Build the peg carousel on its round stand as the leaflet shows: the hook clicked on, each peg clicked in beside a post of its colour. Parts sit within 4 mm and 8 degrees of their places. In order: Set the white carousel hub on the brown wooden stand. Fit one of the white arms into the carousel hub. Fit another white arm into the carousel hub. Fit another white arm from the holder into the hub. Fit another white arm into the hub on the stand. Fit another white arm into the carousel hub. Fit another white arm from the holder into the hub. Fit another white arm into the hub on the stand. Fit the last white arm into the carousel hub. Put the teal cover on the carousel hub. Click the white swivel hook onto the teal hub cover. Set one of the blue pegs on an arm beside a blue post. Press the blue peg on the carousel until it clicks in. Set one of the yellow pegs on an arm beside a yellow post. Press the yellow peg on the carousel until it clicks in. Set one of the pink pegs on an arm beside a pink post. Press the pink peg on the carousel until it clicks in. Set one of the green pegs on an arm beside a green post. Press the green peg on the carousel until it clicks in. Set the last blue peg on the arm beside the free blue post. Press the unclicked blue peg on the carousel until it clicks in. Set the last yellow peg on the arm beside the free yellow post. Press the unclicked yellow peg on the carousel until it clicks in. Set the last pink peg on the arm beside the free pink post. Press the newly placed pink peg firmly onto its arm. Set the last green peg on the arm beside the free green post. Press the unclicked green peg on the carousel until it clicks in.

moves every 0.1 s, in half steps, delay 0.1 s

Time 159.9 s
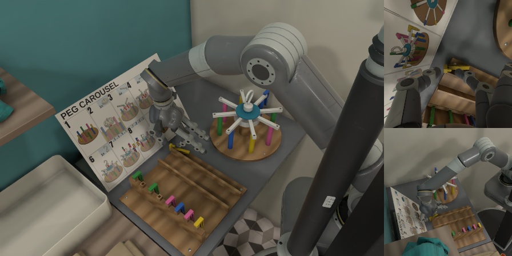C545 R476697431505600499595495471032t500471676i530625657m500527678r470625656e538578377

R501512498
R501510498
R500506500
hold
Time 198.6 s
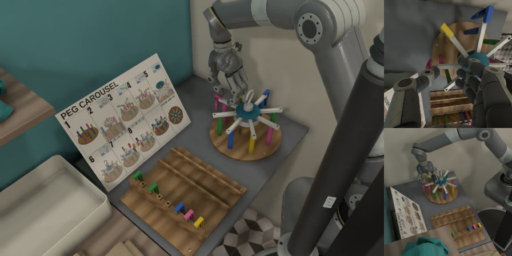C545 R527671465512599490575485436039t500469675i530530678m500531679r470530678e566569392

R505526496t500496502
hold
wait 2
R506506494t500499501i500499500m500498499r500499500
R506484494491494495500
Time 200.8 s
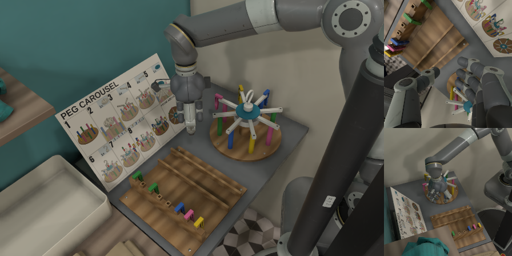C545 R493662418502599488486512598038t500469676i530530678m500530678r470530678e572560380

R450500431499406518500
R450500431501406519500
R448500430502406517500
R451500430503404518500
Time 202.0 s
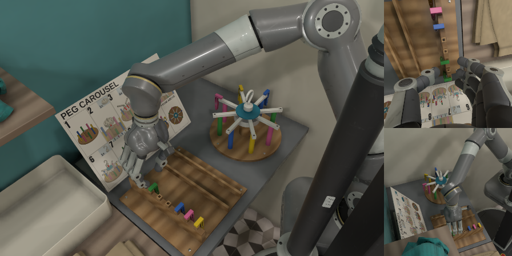C545 R465672380491599487428484433038t500469676i530530678m500530678r470530678e564568390

R500522500501492503500
hold
hold
hold
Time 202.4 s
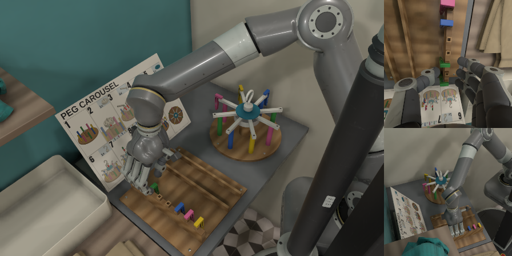C545 R465678380489599487437483424038t500469676i530530678m500530678r470530678e563570393

R502516501
R502532501500500500500
R500536500
R500528500
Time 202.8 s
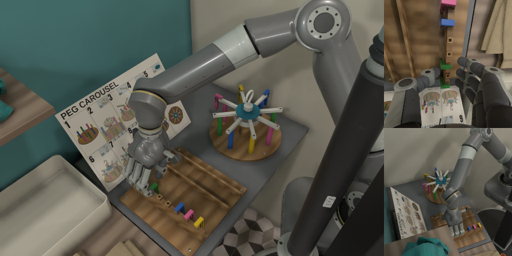C545 R465681380489599487436483425038t500469676i530530678m500530678r470530678e562572394

R501522498
R500520500
R500512500
hold
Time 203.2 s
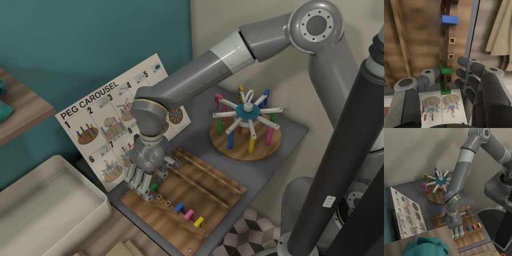C545 R465687380489599487437483425038t500469676i530530678m500530678r470530678e560574395

hold
hold
Rt500507500m500495501
Rm500496501
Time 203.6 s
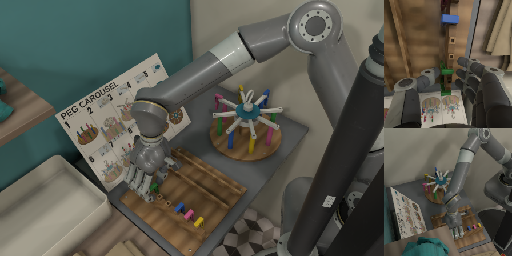C545 R465687380489599487437483425037t500469676i530530678m500530678r470530678e560574395

Rm500496501
Rt500504500m500496501
Rt500505500m500496501
Rt500506499m500495500
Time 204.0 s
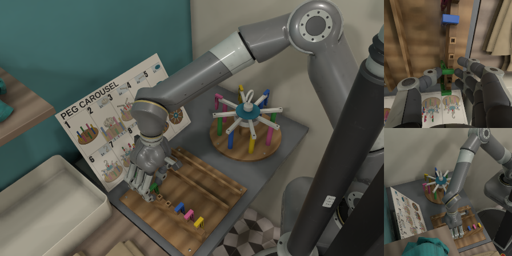C545 R465687380489599487436483425027t500474676i530530678m500525680r470530678e560574395

Rt500506499m500494500
Rt500507498
Rm500494499
Rt500507497
hold
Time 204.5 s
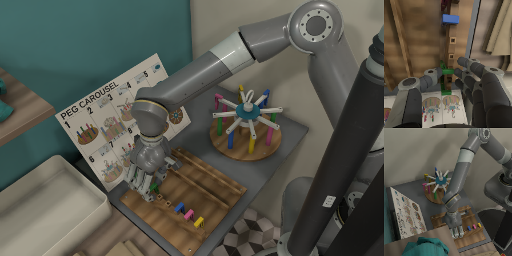C545 R465687380489599487437483425026t500475676i530530678m500524681r470530678e560574395

Rt500507496
R501498498
R501480498
R498458499500502500500
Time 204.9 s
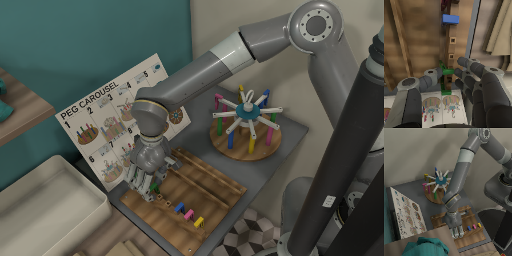C545 R465687380489599487437483425025t500476675i530530678m500525681r470530678e560574395

R500430500500518496500
R502412501499538490500
R501408503496566486500e510470459
R505416507495586481500
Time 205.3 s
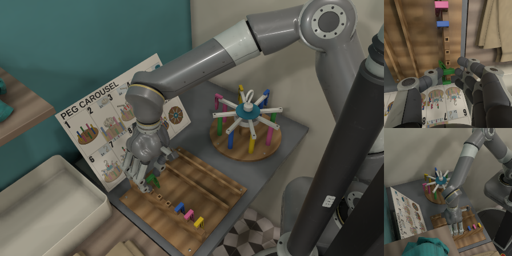C545 R465673380490599488426485435025t500477674i530530678m500526682r470530678e563568389

R512428519497594477500
R518438529500598479500
R527452541502598480500
R534466552504596481500
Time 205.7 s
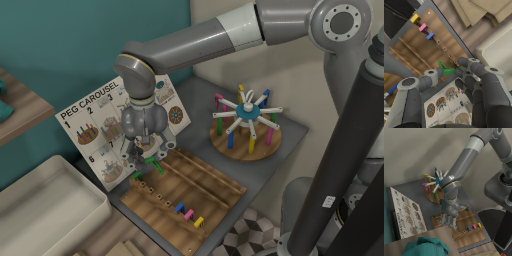C545 R467656384498600491400497499025t500477674i530530678m500526682r470530678e564563380

R541480561506596482500
R547488569508596482500
R552496577510596483500
R553500580512596484500
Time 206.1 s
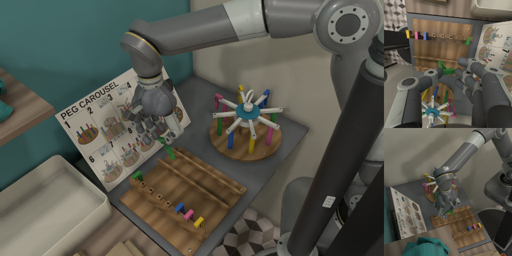C545 R477651397505600494426508567025t500477674i530530678m500526682r470530678e566560376

R553500580514596485500
R551500579515596486500
R553502580517596487500
R553502580520596486500
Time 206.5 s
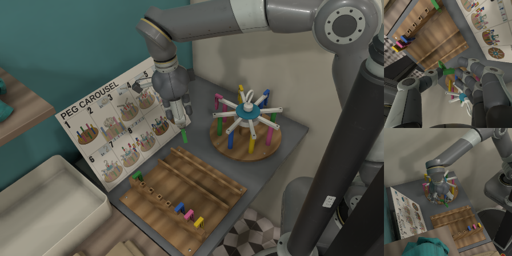C545 R488651415513599496493505600025t500477674i530530678m500526682r470530678e567560377

R553500580521596487500
R553500580523594488500
R555500581525594489500
R552502577527594490500
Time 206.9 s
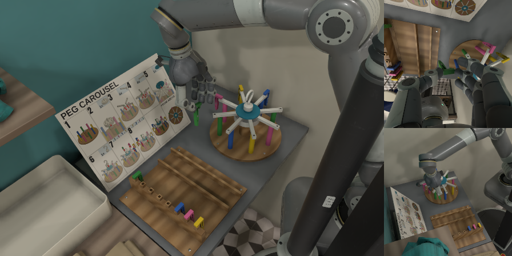C545 R500651433521598499561488578025t500477674i530530678m500526682r470530678e565561379

R543514562528588491500
R530526548526578492500
R517540526517550494500
R507552508509522496500
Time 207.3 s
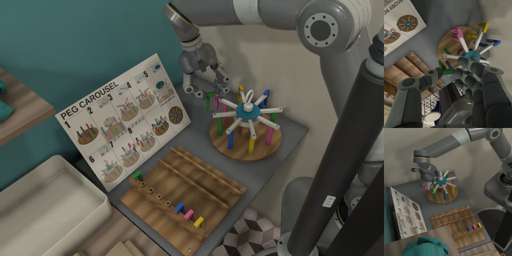C545 R510654447527596501594473519025t500477674i530530678m500526682r470530678e563564382

R501556498504506500500e496508511
R499556497502502501500e496510514
R500550500e495510513
R500540500
